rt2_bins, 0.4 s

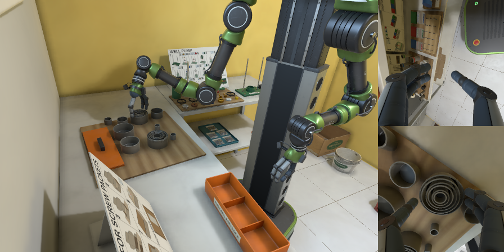R 404 -535 870, 0 0 -100, -93 -37 0, 91, tips 0 -54 145, 12 53 147, -12 54 147. L 218 183 779, 44 -11 -89, -86 22 -46, 40, tips 0 29 145, 12 -28 147, -12 -28 147. Base. Camera 1026 439 1450, -62 -60 -51, -71 70 4

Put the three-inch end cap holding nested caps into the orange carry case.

0 128 128 121 128 128 128 51 128 128 128 128 128 128 128 128 128 128 128 128 128 128 128 175 128 128 128 128 128 128 128 128 128 128 128 128
